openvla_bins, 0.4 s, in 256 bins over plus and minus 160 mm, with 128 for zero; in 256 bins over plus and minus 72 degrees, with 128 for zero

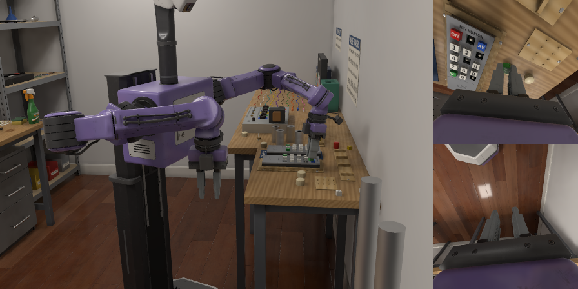R -18 125 1146, 3 96 29, 99 0 -12, 28. L 350 35 1620, -9 96 27, 9 28 -96, 15. Base. Camera 589, -3 -96 -29

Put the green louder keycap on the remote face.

128 128 128 128 128 128 76 103 120 148 131 202 150 1 128 128 128
